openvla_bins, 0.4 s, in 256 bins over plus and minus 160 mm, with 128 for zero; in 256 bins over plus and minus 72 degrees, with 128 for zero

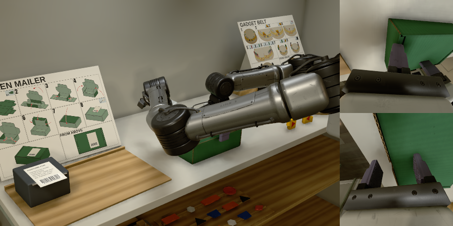R 159 69 1402, -2 92 38, -62 -31 72, 65. L 2 62 1407, 26 79 56, 74 -53 41, 0. Base. Camera 673, 2 -93 -38

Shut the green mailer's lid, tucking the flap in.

129 114 124 128 128 128 68 123 118 118 128 128 129 1 128 128 128
